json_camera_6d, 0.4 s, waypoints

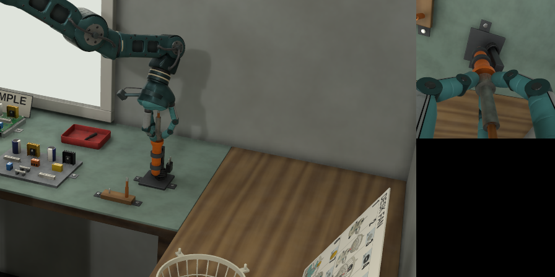R -139 -14 1905, -1 85 52, 50 -45 74, 19, tips 0 -18 152, 15 8 152, -15 9 152. Camera 976, 8 -90 -43
{"arm": {"position": [-0.139, -0.014, 1.905], "rotation": [-0.869, -0.266, 0.418, 0.495, -0.450, 0.743], "gripper": 0.019, "thumb": [0.000, -0.018, 0.152], "index": [0.015, 0.008, 0.152], "middle": [-0.015, 0.009, 0.152]}}

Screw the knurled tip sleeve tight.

{"arm": {"position": [-0.139, -0.013, 1.904], "rotation": [-0.128, -0.435, 0.891, 0.990, -0.104, 0.091], "gripper": 0.004, "thumb": [0.000, -0.003, 0.144], "index": [-0.005, -0.004, 0.140], "middle": [0.004, -0.002, 0.140]}}
